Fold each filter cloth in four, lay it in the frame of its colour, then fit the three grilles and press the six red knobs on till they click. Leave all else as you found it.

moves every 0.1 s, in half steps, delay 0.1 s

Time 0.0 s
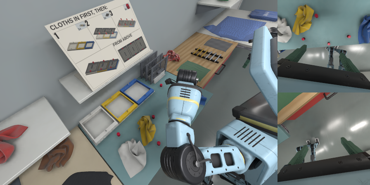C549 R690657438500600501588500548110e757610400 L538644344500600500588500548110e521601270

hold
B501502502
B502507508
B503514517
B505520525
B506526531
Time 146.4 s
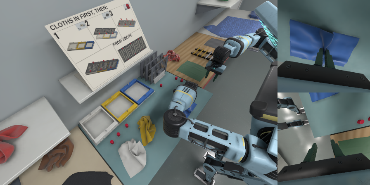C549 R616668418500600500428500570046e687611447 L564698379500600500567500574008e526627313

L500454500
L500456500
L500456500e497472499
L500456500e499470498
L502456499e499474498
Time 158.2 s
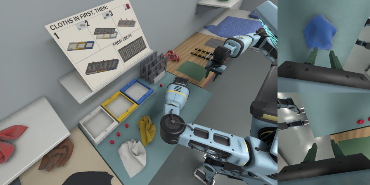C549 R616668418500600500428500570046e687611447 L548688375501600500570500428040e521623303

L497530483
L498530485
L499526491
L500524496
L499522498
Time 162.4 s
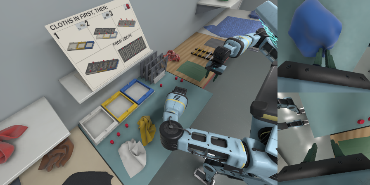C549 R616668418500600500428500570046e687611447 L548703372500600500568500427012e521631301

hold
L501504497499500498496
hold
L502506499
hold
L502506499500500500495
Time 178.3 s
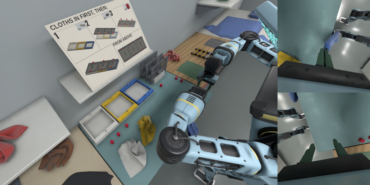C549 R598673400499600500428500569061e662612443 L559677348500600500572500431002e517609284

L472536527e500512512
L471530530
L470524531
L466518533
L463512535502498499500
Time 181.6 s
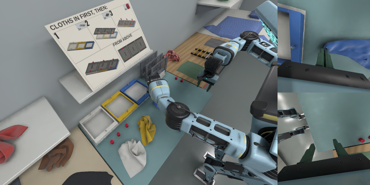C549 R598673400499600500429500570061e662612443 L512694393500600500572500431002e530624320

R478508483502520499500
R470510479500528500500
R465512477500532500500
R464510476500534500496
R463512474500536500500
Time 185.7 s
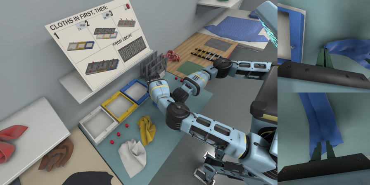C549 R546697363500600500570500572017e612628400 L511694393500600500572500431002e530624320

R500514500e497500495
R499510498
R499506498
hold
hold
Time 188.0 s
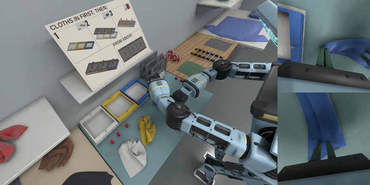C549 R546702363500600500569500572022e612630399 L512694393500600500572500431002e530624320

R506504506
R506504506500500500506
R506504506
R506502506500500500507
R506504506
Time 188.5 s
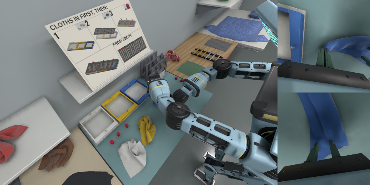C549 R547702364500600500569500572041e613630401 L512694393500600500572500431002e530624320

R507504507500500500506
R506502506
R506504506500500500507
R506504506
R506502506500500500506
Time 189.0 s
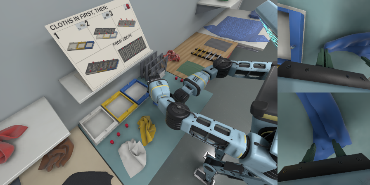C549 R548702366500600501569500572054e614630403 L511694393500600500572500431002e530624320

R506502506
R505504504
R502504503
hold
hold
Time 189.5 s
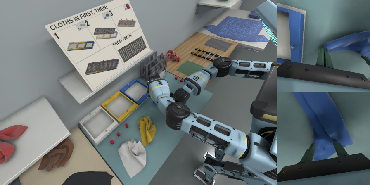C549 R549702367500600501569500572060e615630404 L511694393500600500572500431002e530624320

R500500500
R500498500
R500492500
R502484499
R502478499499502498500
R501478502499500498497
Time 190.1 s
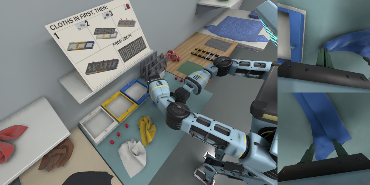C549 R550699367500600501569500572060e615629405 L511694393500600500572500431002e530624320

R497482507
R496488512498496501492
R494494518498492501500
R495498522500490500494
R494500525500490500500
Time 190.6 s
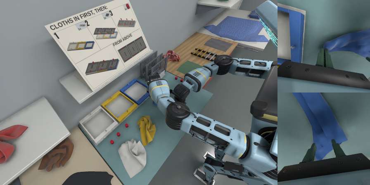C549 R549696370500600500565500576045e616627407 L511694393500600500572500431002e530624320

R494500525500490500495
R495500522500490500500
R494500518500492500500
R496502512
R499502506500498500500
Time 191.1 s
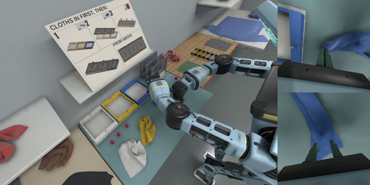C549 R547696376500600499560501580040e616628408 L511694393500600500572500431002e530624320

hold
hold
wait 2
R504500500500498500500
R509500499500496500500
R515500498502494499500
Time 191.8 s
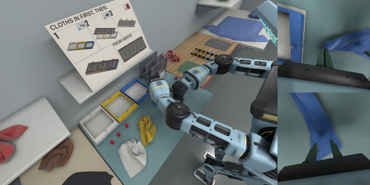C549 R548696376500600499558501581040e617628408 L511694393500600500572500431002e530624320

R520500497502494499500
R523502495500494500500
R523504495500492500500e510494515
R518506496499492498500
R514506496
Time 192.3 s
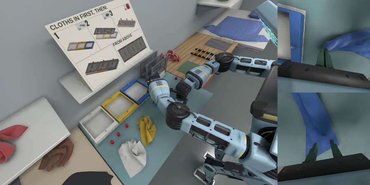C549 R553696375500600500553500585040e619627412 L512695393500600500572500431002e530624320

R508510497500498500500
R504514500
R503516501
R503514501
R500510500
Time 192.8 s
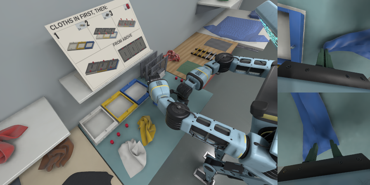C549 R555699375500600500552500586040e620628413 L511694393500600500572500431002e530624320

R500508500
hold
hold
hold
R501500502500498500497
R502500503500498500494
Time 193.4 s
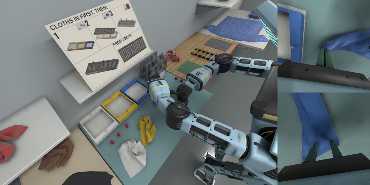C549 R555701375500600500551500586040e620629413 L511694393500600500572500431002e530624320

R502500503500500500500
R502500503500500500496
R502500503
R500500504500500500496
R500500504
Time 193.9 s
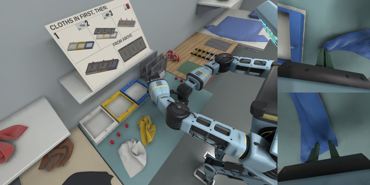C549 R556701375500600500551500586026e621629413 L511694393500600500572500431002e530624320

R503500505500502500496
hold
R502500503500500500496
R502500503
R503500505
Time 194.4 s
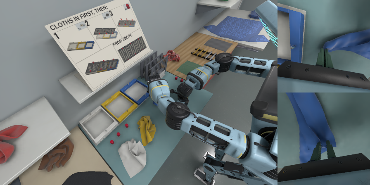C549 R556701377500600500551500586018e621629414 L511694393500600500572500431002e530624320

hold
hold
hold
R501500502500500500495
R502500503500500500491
R502500503
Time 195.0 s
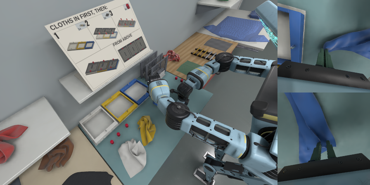C549 R557701377500600500551500586018e622629415 L511694393500600500572500431002e530624320

R502500503500500500491
R503500505500500500495
R503500505
R502502503500500500495
R502502503
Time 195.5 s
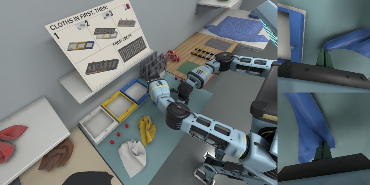C549 R557701378500600500551500586003e623629416 L511694393500600500572500431002e530624320

hold
R501500502
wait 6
R501496502500498500500 L500498500
R504488502500494500500 L502492499500502500500
R508478505500490500500 L503486498
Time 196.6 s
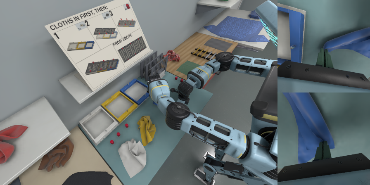C549 R558700379500600500551500586002e623629417 L512694393500600500572500431002e530624320

R513466506500484500500e508474514 L505480497501504502500
R516454507499480498500e511466517 L507476496501506502500
R517448508499478498500 L509470492500506500500
R520448509500476500500 L513470490499504498500
R520446509500474500500 L515462486
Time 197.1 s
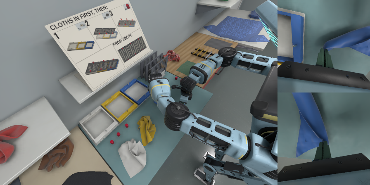C549 R561691381500600500537500593002e626622421 L513689392500600500569500428002e528621317

R522450510499472498500 L520462478500502500500
R524452509499472498500 L523458472
R527454509500474500500 L526456470
R527454509500474500500 L528456469e486468466
R527454509500472500500 L527456467
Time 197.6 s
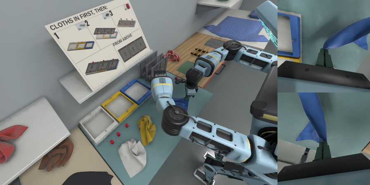C549 R568675384500600500510500600002e633614427 L519676386499600501568501427002e523612307

R525454510499472498500 L525456468499498498500
R527456509499472498500e520472513 L527456467
R526456507500474500500 L527454467
R527454509500474500500 L527454467
R524456509500474500500 L528456469
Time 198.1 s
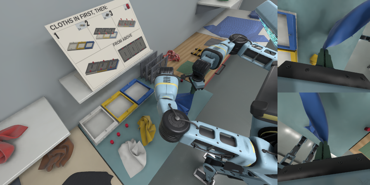C549 R576663386500600500484500599002e639607431 L527664377500600501569501428002e520606298

R522458505499474498500 L530460469498498501500e497470473
R521460503499476498500 L532462468
R520462502500478500500 L534462467
R519460500500480500500 L534462467
R519462500500480500500 L535462466500498500500
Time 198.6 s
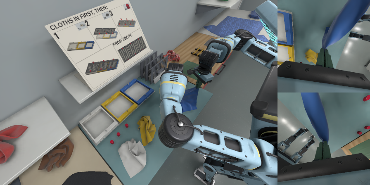C549 R581653387500600500464500593002e643603433 L534654369499600500570501428002e520600292

R517462501500480500500 L535462466
R518462498500480500500 L535464466
R518462498500478500500e512474500 L534462467499498498500
R519464500499478498500e513478501 L535464469
R517462501500480500500 L537462468
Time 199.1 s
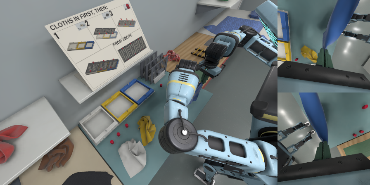C549 R586642387500600500446500584002e647598434 L544643360500600501571501429002e520595286

R517464501500480500500 L535464466e507474484
R516464499500480500500 L532464468500498500500
R516468499499482498500 L530470472
R512476500501486497500 L524476478
R508482502502490499500 L515482483
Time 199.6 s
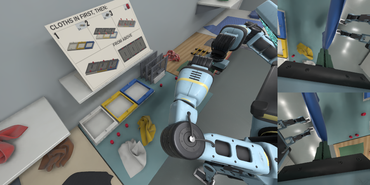C549 R591632387500600499431500573002e650594435 L554634351500600501572501430002e521590281

R506490501 L506490491
R503496501500498500500 L502496496
hold
hold
hold
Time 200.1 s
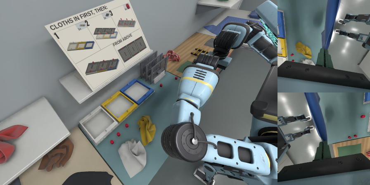C549 R592630387500600500428500569002e650593435 L556631349500600501572500430002e521588280

L500502500
R503502498 L501504497
R508506495 L506508494
R514512489 L511510488498498501500
R521518480 L521516480
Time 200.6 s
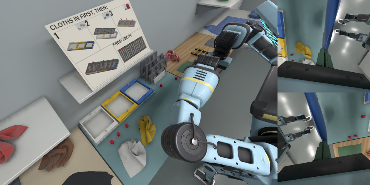C549 R593630386500600500428500569002e650593435 L557632348500600501572500430002e521589280

R528522473 L526522474
R532526468 L530526472
R532528468 L531528471e499502491
R530530469 L530530472e501500494
R526532474 L527532476
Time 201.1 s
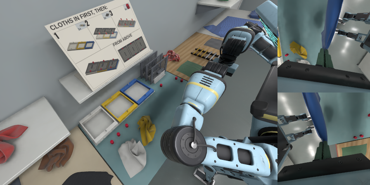C549 R600636379500600500428500569002e651595436 L564637342500600500572500431002e521589278

R519538481 L520538483
R511546488 L511546488
R506550494e497518502 L504548495
R503552498502500499500 L502552499
R500552500 L500552500
